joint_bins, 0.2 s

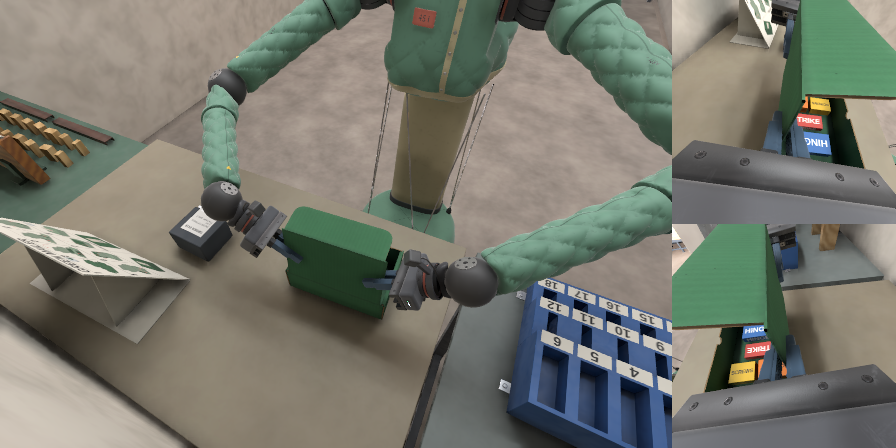R joints 56 40 -63 87 -63 58 -72, 853 -92 157, -1 86 -50, 99 6 9, 8. L joints 75 45 -92 91 137 -39 101, 845 82 157, 7 -87 -49, -100 -2 -10, 7. Torso joints 744. Base. Camera 1186 187 781, -56 -30 -77, -43 90 -3

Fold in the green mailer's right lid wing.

120 134 132 142 117 110 112 0 124 134 130 141 115 148 117 0 128 128 128 128
